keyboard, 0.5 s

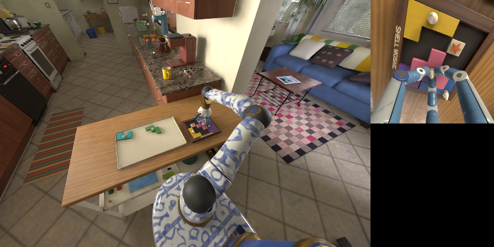R 129 657 611, -1 100 -1, -22 1 98, 12, tips 0 -15 146, 11 6 146, -12 7 146. Base. Camera 713, 0 74 68, 100 0 0

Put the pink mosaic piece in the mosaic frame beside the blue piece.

> a1 f6 w1 e1 x12
